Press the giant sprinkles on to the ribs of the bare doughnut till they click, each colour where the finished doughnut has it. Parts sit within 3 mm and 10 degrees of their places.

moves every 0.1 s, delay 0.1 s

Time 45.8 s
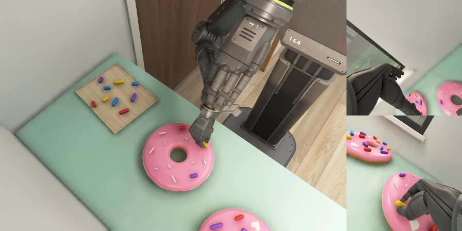C560 R527702336514598487435499424002t513528604i514548605m506538553r492536547l482535543e533674434 L522587317500600500564500577080t513510603i518411604m503410605r489410602l476412586e613545327

R502508500t503522491i503479490
Ri504479490r500500499
hold
hold
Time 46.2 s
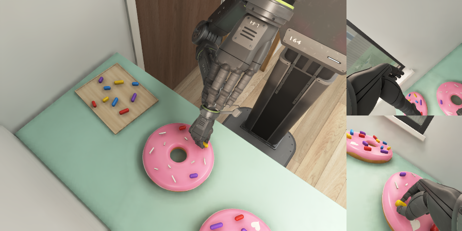C560 R527703336514598487435499424002t513528604i514548605m506538553r492536547l482535543e533674434 L522587317500600500564500577080t513510603i518411604m503410605r489410602l476412586e613545327

R502501500t502517494i502483493
R502497500t501506498i501494498
R502495500t500499500i497500500
R503492499500501500500t499499500i493502500
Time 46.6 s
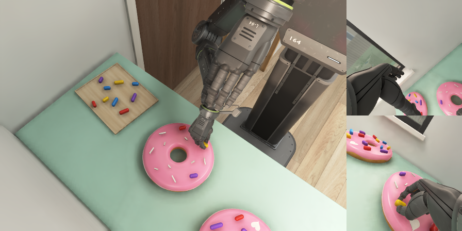C560 R527702337514598487435500424003t514528604i519548606m506538553r492536547l482535543e533674434 L521587317500600500564500577080t513510603i518411604m503410605r489410602l476412586e613545327

R501484501500506500500t499499500i497502499
R497476505500513500500t500498500i499502499e494497495
R483475518500518500500t500495500i499506500m500500501r500500501l500500501e473481508
R466480533500522500500t500496500i499506500m500501503r500499503l500499503e459467525
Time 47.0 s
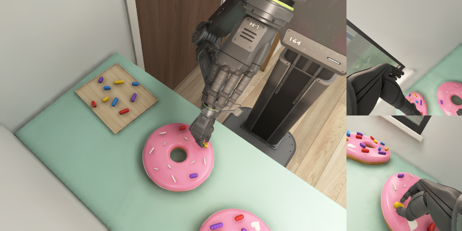C560 R527697337513598486429500430007t513525604i514551605m506538553r492536547l482535543e531673434 L522587317500600500564500577080t513510603i518411604m503410605r489410602l476412586e613545327

R453488546500523500500m500499505l500499502e462463539
R446493552500524500500m500500505r500499505l500499504e475465545
R445496554500524500500m500497505e485469546
R445497554500524500500i500501500m500499504r500500503l501499503
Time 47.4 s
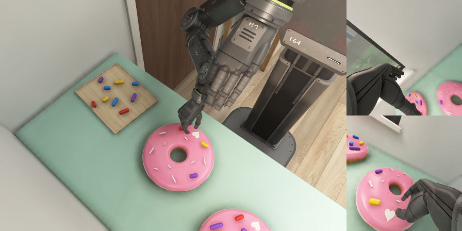C560 R510694353509598483412500452012t513522604i513556605m506537559r492534552l482533548e521661447 L521587317500600500564500577080t513510603i518411604m503410605r489410602l476412586e613545327

R444498554501523501500t500499501r500500502l501499502
R444499554501523501500m500500502r500500502l500500501
R443499555501524501500l500500501
R443500555501524501500
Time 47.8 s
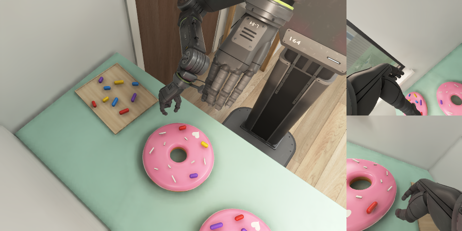C560 R494693368505598481404500473013t513521605i513557605m506536562r492534554l482533549e520652460 L522587317500600500564500577080t513510603i518411604m503410605r489410602l476412586e613545327

R443500555500524500500r500499501e499472526
R444503555500524501500e501477521
R446513552500524501500e503487514
R451524548501524501500
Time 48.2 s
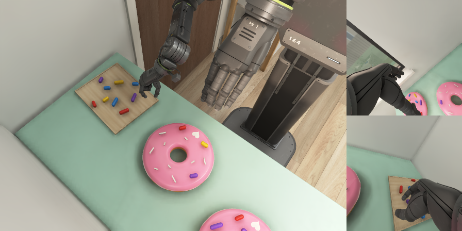C560 R475694385501598480400500499013t513521605i513557605m506536562r492534556l482533550e520644468 L522587317500600500564500577080t513510603i518411604m503410605r489410602l476412586e613545327

R463533537501524500500
R477537525501523500500
R490530513501517500500
R497519506
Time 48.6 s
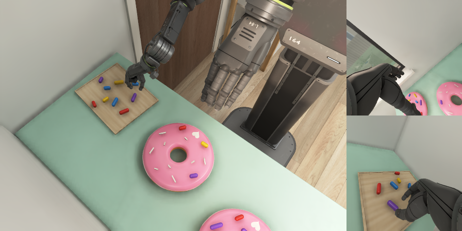C560 R463705396496598481403501526013t513521605i513557605m506536562r492533556l482533550e523650466 L522587317500600500564500577080t513510603i518411604m503410605r489410602l476412586e613545327

R501509502501505501500
R501503501500502501500
hold
hold
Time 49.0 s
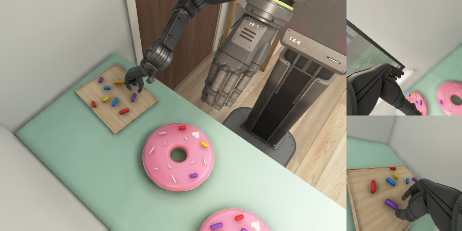C560 R463707397494598482405500530013t513521605i513557605m506536562r492533556l482533550e524652464 L522587317500600500564500577080t513510603i518411604m503410605r489410602l476412586e613545327

hold
hold
R499504492
R497508486
R497512486
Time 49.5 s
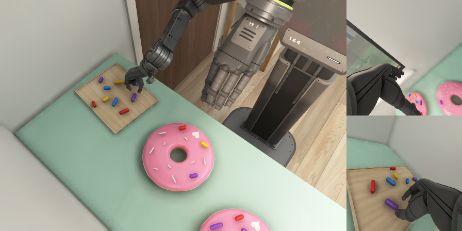C560 R462708396494598482405500530013t513521605i513557605m506536562r492533556l482533550e523653462 L522587317500600500564500577080t513510603i518411604m503410605r489410602l476412586e613545327

R498513491t500504500i500499501
R500510496t500506500i500496501
R501507499t500506500i500495500
Rt500506500i500493500
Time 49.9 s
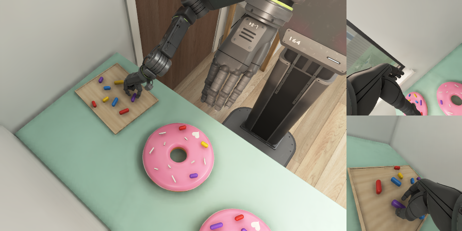C560 R461712393494598482405500530008t513525605i513555606m506536562r492533556l482533550e524656459 L522587317500600500564500577080t513510603i518411604m503410605r489410602l476412586e613545327

Rt500505500i500493500
R501500500t500505500i501493500
Rt500504498i501495498
Rt501509497i502492497m500500498r500501498l500500499
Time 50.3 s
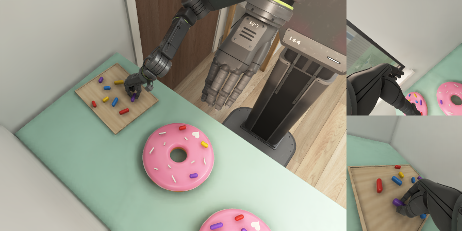C560 R461713393494598482405500530002t513528605i513550607m506536562r492533556l482533550e524656459 L522587317500600500564500577080t513510603i518411604m503410605r489410602l476412586e613545327

Rt501513495i502488495m500500497r500500497l501500498
hold
Rt501513495i502487495m500500497r500500498l501500498
R501497500500499500500t501513496m500500497r500500498l501500498
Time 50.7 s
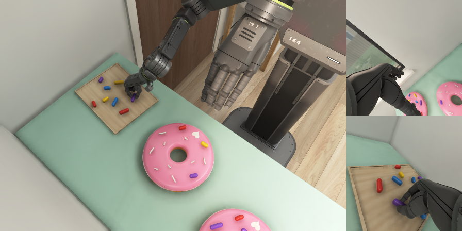C560 R461713393494598482405500530001t513529604i514550606m506536560r492534553l483533548e524657459 L522587317500600500564500577080t513510603i518411604m503410605r489410602l476412586e613545327

R501488500500494500500r500500498
R501477500500487500500m500500497r500500498l500500498
R502468499500478500500e485464522
R504464496500470500500t502513496m500500497r500500498l500500498e481453524
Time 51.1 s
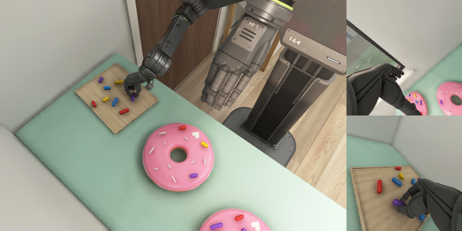C560 R461708393496598481402500519001t512529605i514550606m506536555r492534550l483533545e522651463 L522587317500600500564500577080t513510603i518411604m503410605r489410602l476412586e613545327

R507464490500466500500
R510466484500464500500
R514471478500463500500t503513496m500501499r500501498l500501499
R516477473500463500500
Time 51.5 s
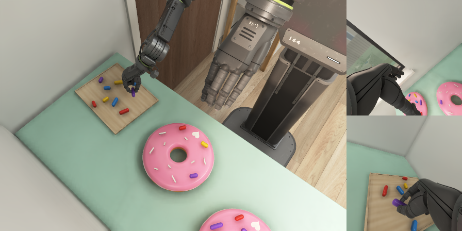C560 R463698390502598481401500486001t512529605i514550606m506536554r492533549l483533544e516636469 L522587317500600500564500577080t513510603i518411604m503410605r489410602l476412586e613545327

R518485470500462500500
R519490468499463500500
R520495467499463500500r499501499l500501499
R520497467499463499500
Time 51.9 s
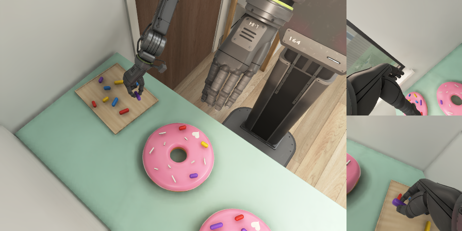C560 R469694380510598484415500448002t513529605i514550606m506537553r492534548l482534543e511630466 L522587317500600500564500577080t513510603i518411604m503410605r489410602l476412586e613545327

R520498466500463500500
R520498466500463500500
R521498465499462500500
R521498465499462500500
